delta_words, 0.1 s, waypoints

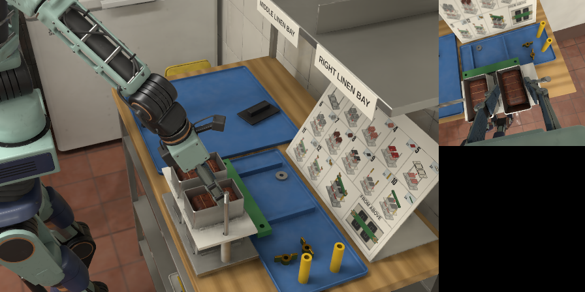R -11 788 819, 38 91 14, 37 -1 -93, 66. Base. Camera 970, 0 64 77, 100 0 0

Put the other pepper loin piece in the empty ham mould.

R up 1 tipaway 0 open 4 B500500500
